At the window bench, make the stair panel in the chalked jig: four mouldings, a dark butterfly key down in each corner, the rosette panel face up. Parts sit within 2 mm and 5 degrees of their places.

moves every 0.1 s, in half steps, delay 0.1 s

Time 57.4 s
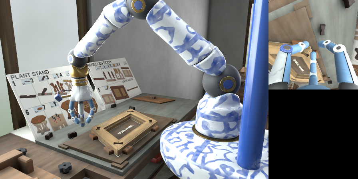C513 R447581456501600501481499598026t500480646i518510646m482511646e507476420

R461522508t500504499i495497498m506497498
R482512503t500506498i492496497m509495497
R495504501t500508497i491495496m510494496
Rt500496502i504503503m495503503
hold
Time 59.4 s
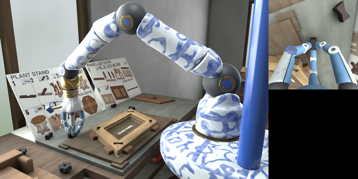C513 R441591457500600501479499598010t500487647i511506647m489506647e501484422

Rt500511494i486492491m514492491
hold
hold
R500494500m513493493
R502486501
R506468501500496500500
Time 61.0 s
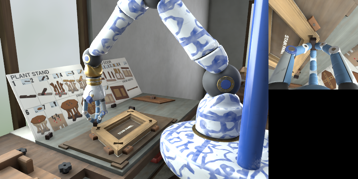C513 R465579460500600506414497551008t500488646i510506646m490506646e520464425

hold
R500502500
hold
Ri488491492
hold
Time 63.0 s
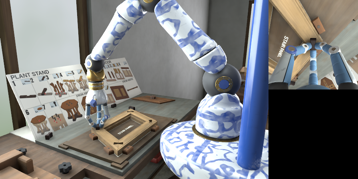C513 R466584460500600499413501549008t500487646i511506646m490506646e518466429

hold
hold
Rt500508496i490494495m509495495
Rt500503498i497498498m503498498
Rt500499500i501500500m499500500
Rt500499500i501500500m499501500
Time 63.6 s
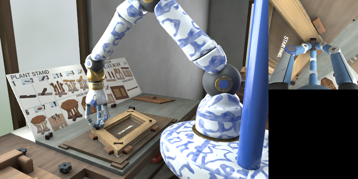C513 R466584460500600499413501549011t500486646i512507647m489506647e518466429

Rt500498500i501501500m499501500
Rt500498500i502501500m498501500
Rt500495500i505503500m495503500
hold
hold
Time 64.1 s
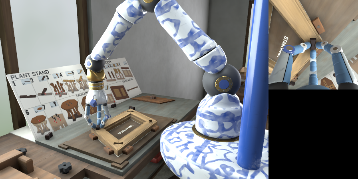C513 R466584460500600499413501549021t500481647i516509647m484509647e518466429

hold
hold
R500498500
R500496500
hold
hold
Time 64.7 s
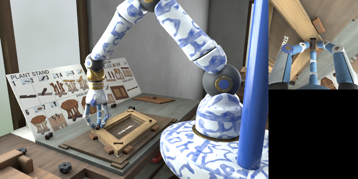C513 R466584460500600499413501549023t500480647i517510647m483510647e518466429

hold
R500494500
R500488500
R496478500
R488472500500502500500t500499500i501501500m499501500
R471474497
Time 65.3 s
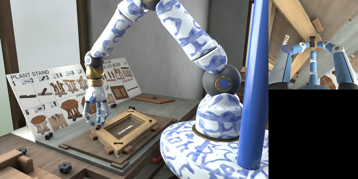C513 R465579460500600499413500549024t500480647i518510647m483510647e520465429

R449482496500502500500
R423492493500504500500
R403498492500506500500
R391504493502506501500
R387510492502506501500
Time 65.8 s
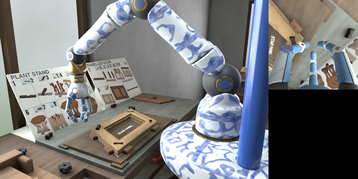C513 R443577458501600500415501553026t500479647i518511647m482511647e508476428

R390516490501506503500
R398524492501506503500
R418526494501504503500
R440526496501504503500
R466516499
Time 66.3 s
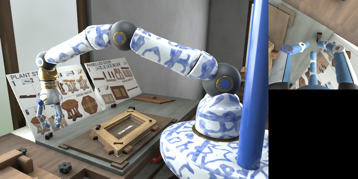C513 R419583456501600501418500557026t500479647i518511647m482511647e493500430

R484508500
hold
hold
R500500500
hold
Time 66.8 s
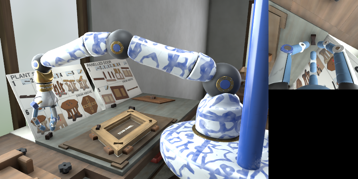C513 R417584456500600501418499557026t500479647i518511647m482511647e492503431

hold
R500502500
R499506502
R499514502
R500520500
R500522500
R500520500t500503500i497498500m503498500
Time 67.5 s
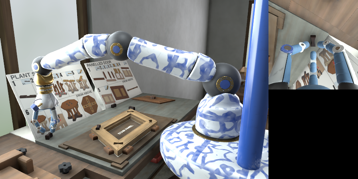C513 R417588456500600501418499557026t500479647i518511647m482511647e492505431

R500514500t500505500i495497500m505497500
R500508500t500505500
Rt500505500i495497500m505497500
Rt500505500i495497500m505497500
Rt500505500i495497500m505497500
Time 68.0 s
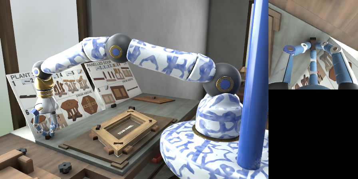C513 R416591456500600501418499557013t500486647i513508647m487507647e491506431

Rt500501500i498498499m502499499
Rt500505497i493495495m507496495
Rt500509495i488493492m512493492
Rt500511494i485492491m514492492
hold
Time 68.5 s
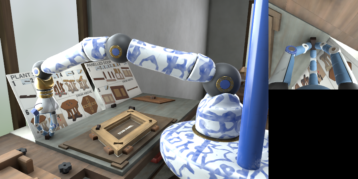C513 R416591456500600501418499557009t500487647i511506647m490506646e491506431

Ri486492492
hold
hold
R502494501
R503484499
R506464497499496502500
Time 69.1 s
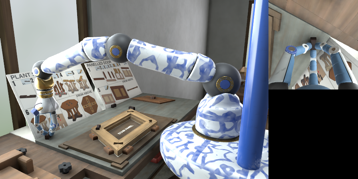C513 R417590456500600501418499557008t500488646i511507647m490506646e492505431

R514444492501490503500
R534432485502476501500
R556434475500460500500
R578452464500444500500e560394472
R598472455502434501500
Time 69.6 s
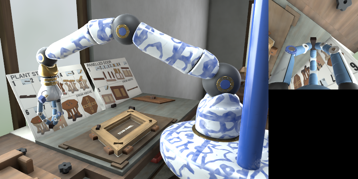C513 R426575452498600501407497537008t500488646i511507647m490506646e502482426

R608488449502428501500
R612496449502424501500
R613500448503424499500
R613500448503426499500
R613502448503426499500
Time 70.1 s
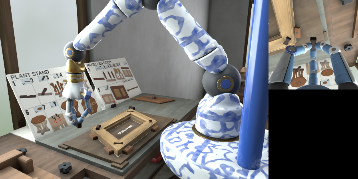C513 R455572438495600501405495470008t500488646i511507647m490506646e525460422

R612506449503426499500
R602514455504430500500
R587522460504438500500i487491492m512493493
R566526469503452499500
R543526481501468498500
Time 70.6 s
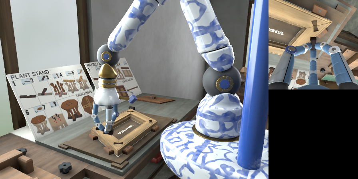C513 R481576426492600501441497420008t500488646i511506647m490506646e540452420

R522518490499482497500
R509510496
hold
hold
hold
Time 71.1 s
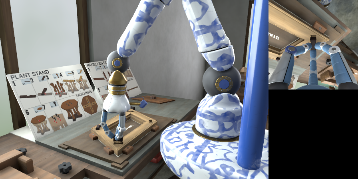C513 R486579424493600501451497413008t500488646i511506647m490506646e540452420

R501506498
R503512499
R503512499
R502508501
R500506500
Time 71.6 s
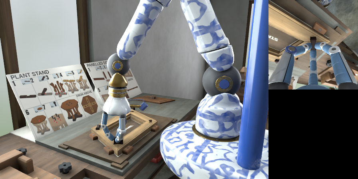C513 R486582424493600500450497413008t500488646i511506647m490506646e538453421

R500504500501500498500
R500504500
R500504500500500496500
R500504500501500491500
R498506499499500490500
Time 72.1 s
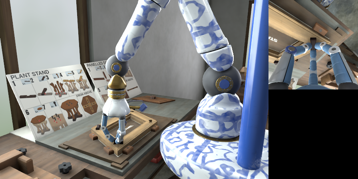C513 R486583424497600501450500413008t500488646i511506647m490506646e536454421

R498508499500500493500
R500506500500500496500
R500502500
R500502500
hold
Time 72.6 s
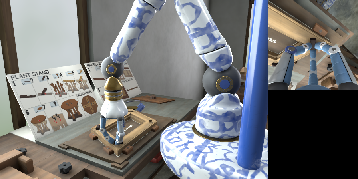C513 R486584424501600501450501413008t500488646i511506646m490506646e533455421

hold
R500500500
Rt500508496i490493494m509495495
Rt500503498i497498498m503498498
Rt500499500i501500500m499500500
Rt500499500i501501500m499501500
Rt500499500i502501500m499501500
Rt500498500i502501500m498501500
Rt500495500i505503500m495503500
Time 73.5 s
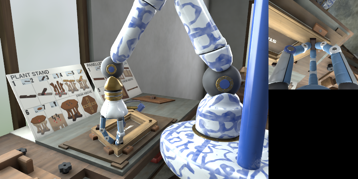C513 R486584424501600501450501413012t500485647i513507646m488507646e533455421

Rt500494500i505503500m494504500
Rt500494500
Rt500497500m498501500
R500498500t500499500
Rt500502500
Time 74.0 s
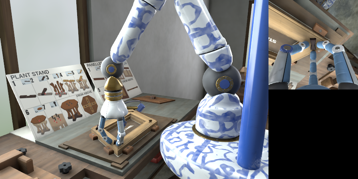C513 R486584424501600501450501413025t500478647i517510646m483510646e533455421

R500496500t500504499i496498499m504498499
Rt500507497i490495496m509495496
Rt500500501i500500501m499501500
Rt500498501i503502501
Rm495503503
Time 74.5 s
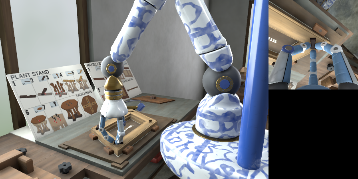C513 R486584424501600501450501413019t500482646i515509646m485509645e534455421

hold
R500494500
R502486501
R502472501
R500464500
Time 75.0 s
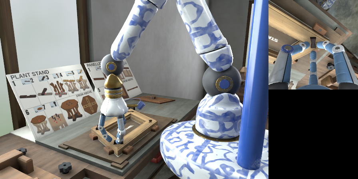C513 R486580424501600501450501413023t500481646i517510646m483510647e536454421

R498468499
R500478500
R500488500
hold
hold
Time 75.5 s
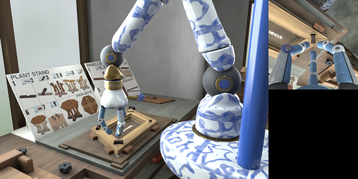C513 R486575424501600501450501413023t500481646i517510646m483510647e540452420

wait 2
B500496500
B501486500
B503473500
B504460500
B504452500
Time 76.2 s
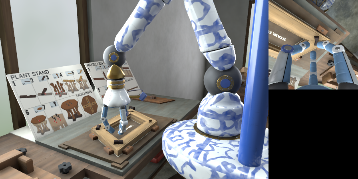C513 R490575430501600501450501413023t500481646i517510646m483510647e546452429

B504448500
B504450500
B504457500
B503468500
R498500499501500498500 B501481500
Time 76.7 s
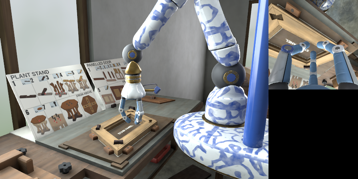C513 R504575452501600501450501413023t500481646i517510646m483510647e559452450

hold
hold
R499500497
hold
hold
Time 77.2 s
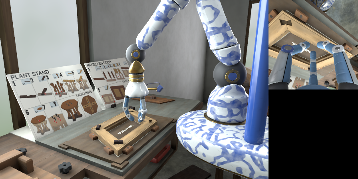C513 R506575454502600501450502413023t500481646i517510646m483510647e560452451

R498498503500502500500t500498500i501500500m499500499
R496498511500508500500
R493496528500518500500
R486496548500530500500m499501500
R479498573502546501500
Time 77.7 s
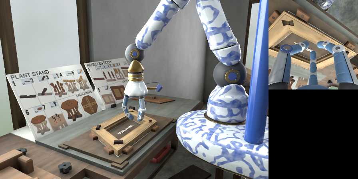C513 R505575459502600501442502418025t500479646i518510646m482510646e559453452

R471500594502558501500
R466500607501564503500
R465500613501568503500
R465498616502568501500
R465500616502566501500
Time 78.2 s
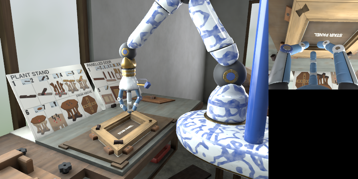C513 R496575486501600500407501463026t500479646i518510646m482511646e550458462

R465500616502566501500
R465500616502568501500
R464500615503568502500
R464502615502566504500
R464506615501566503500
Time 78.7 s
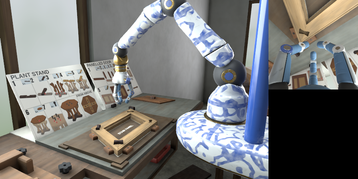C513 R487575518501600500403501526026t500479646i518510646m482511646e539471474

R465512616502566501500
R466524612502566501500
R469534602503562502500
R474536582502550504500
R480530558501538503500
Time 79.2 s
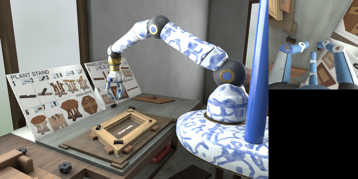C513 R479581547501600500435501576026t500479646i518510646m482511646e529494490

R489520535502524501500
R494512518502512501500
hold
hold
hold
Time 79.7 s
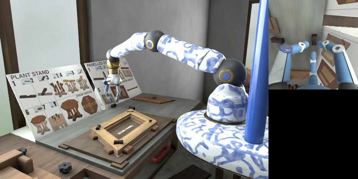C513 R477584554501600500448500585026t500479646i518510646m482511646e528502494

hold
R500502500
R500506500
R498514499502502501500
R498520499
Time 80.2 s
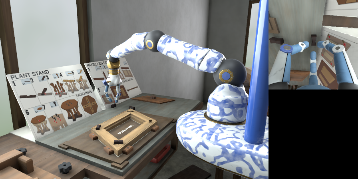C513 R476586554500600501448499585026t500479646i518510646m482511646e528502494

R500520500
R502518501t500502500i498499500m502499500
R500514500t500505500i496498500m503498500
R500508500m503498500
Rt500505500i496498500m504498500
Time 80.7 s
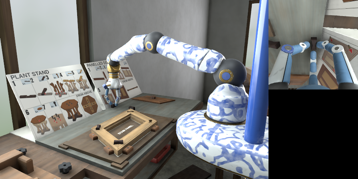C513 R476591554500600501448499586019t500483646i515509646m484509646e527503494

R500500500t500505500i496498500m504498500
Rt500504500i496498500m504498500
Rt500505500i496498500m504498500
Rt500501500i499499500m500499500
Rt500504498i494496497m505497497
Rt500508495i489493493m510494494
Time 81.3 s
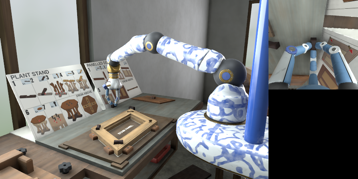C513 R476590554500600501448499586012t500487647i512507647m487508647e527504494

Rt500511494i486492491m513492492
Ri487492492
Rm512493493
R500498500
R500494500i488492492
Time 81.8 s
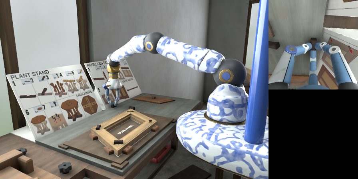C513 R476591554500600501448499586009t500488646i510507646m488507646e527504494

R501484498
R503464495
R508444486500498500500
R521434468500492500500
R532434449500488500500
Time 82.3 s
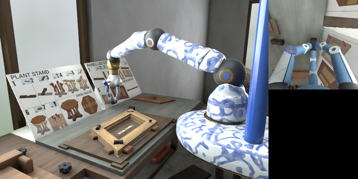C513 R477582552500600501447499585009t500488646i510507646m488507646e530493490

R543450426503484499500e526402432
R553472408503482499500
R560488396501480498500
R562496393501480498500
R562500393502478497500
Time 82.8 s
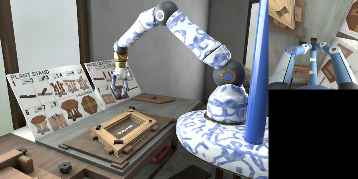C513 R491572529499600504434496575009t500488646i510507646m488507646e540468471

R563500391502478497500i489491493m512494494
R563500391501478498500
R565500392501480498500
R564502394502480497500
R561506394502478497500
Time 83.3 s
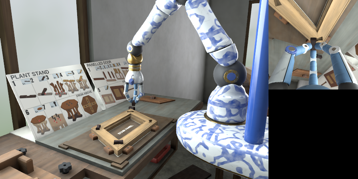C513 R507572500498600507421494561009t500488646i511506646m489507646e557454456

R556516403500480496500
R548524417499482497500
R536528438499486497500
R526526459501492498500
R512518479
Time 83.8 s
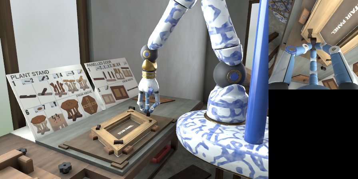C513 R520578478498600508412495547009t500488646i511506646m489507646e565451450

R505508491498498499500
hold
R500500500
hold
hold
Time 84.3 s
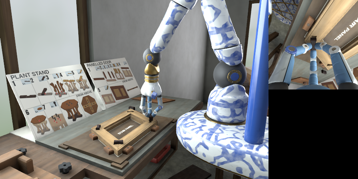C513 R521579476499600507411496546009t500488646i511506646m489507646e565451450

R499504502501502498500
R499510502503504499500
R499510502
R502508501
R501506498
R501504498
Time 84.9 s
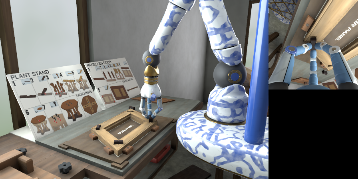C513 R521582477499600509412495547009t500488646i511506646m489507646e562452450

R502504501
R502502501
R501502498497500501500
R500502500496500500500
R501504503491500499500
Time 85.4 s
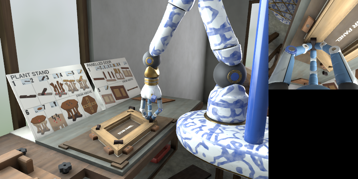C513 R521583476499600507412496548009t500488646i511506646m489507646e561452451

R501506503491500499500
R501506503493500500500m511493494
R499506502495500501500
hold
R499500502498500499500
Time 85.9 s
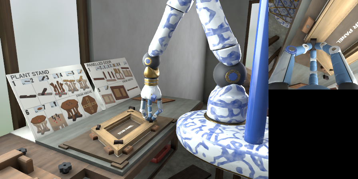C513 R521584477499600501412499548009t500488646i511506646m489507646e560453454

hold
hold
Rt500509496i490493494m509494495
Rt500504498i496497498m504497498
Rt500499500i501500500m500501500
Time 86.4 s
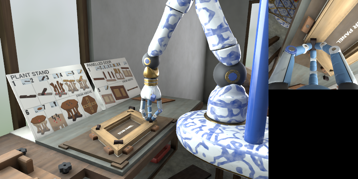C513 R521584477500600500412499548009t500488646i511506646m489507646e560453454

Rt500499500i501500500m499501500
Rt500498500i501501500m498501500
Rt500498500i502501500
Rt500495500i504502500m496502500
Rt500494500i505503500
